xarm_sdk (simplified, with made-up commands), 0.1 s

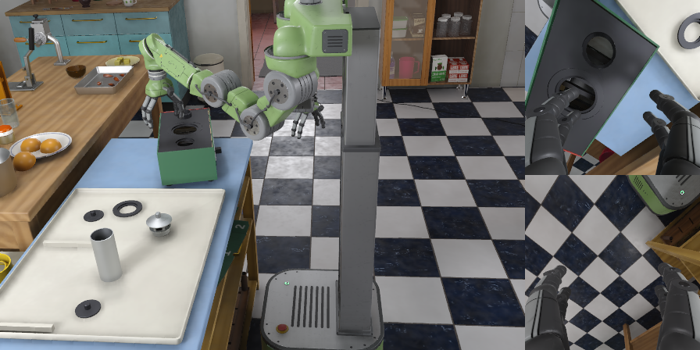R 65 -597 724, 0 0 -100, 69 72 0, 126, tips 18 -74 147, 18 74 147, -18 74 147, -18 -74 147. L 551 -118 992, 0 0 -100, 73 68 0, 101, tips 19 61 147, 18 -56 148, -18 -57 148, -18 57 148. Base. Camera -20 1629 1756, 12 -86 -49, -99 -10 -5
right.set_servo_cartesian([65.1, -597.4, 724.1, 179.9, -0.2, 136.2])
right.set_gripper_position(850)
right.move_thumb(18.4, -73.9, 146.7)
right.move_index(18.4, 73.7, 146.7)
right.move_middle(-18.4, 73.7, 146.7)
right.move_ring(-18.4, -73.7, 146.7)
left.set_servo_cartesian([551.0, -117.6, 992.2, -179.7, 0.1, 132.8])
left.set_gripper_position(682)
left.move_thumb(18.5, 61.0, 147.2)
left.move_index(18.4, -56.2, 147.6)
left.move_middle(-18.4, -57.0, 147.8)
left.move_ring(-18.4, 56.6, 147.6)
base.move(0.0, 0.0, 0.0)

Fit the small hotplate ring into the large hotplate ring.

right.set_servo_cartesian([65.1, -597.3, 724.0, 179.9, -0.2, 136.2])
right.move_index(18.4, 73.6, 146.7)
right.move_middle(-18.4, 73.6, 146.7)
right.move_ring(-18.4, -73.6, 146.7)
left.set_servo_cartesian([580.9, -58.3, 991.3, -179.7, 0.0, 143.8])
left.set_gripper_position(621)
left.move_thumb(18.5, 54.0, 147.2)
left.move_index(18.4, -47.2, 147.6)
left.move_middle(-18.4, -49.0, 147.8)
left.move_ring(-18.4, 47.6, 147.6)
